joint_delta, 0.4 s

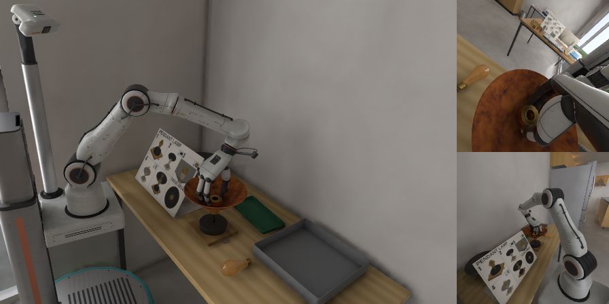R joints 21 31 81 -58 121 110, 515 -259 166, 5 2 -100, -99 -16 -5, 49, tips 22 28 177, 34 98 179, 8 98 178, -14 58 83, -30 58 75. Torso joints 458. Camera -58 -1252 905, 48 77 -42, 86 -50 8

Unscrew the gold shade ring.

R450365698476186324485t501526494i498485497m500489497r499502496l500502497
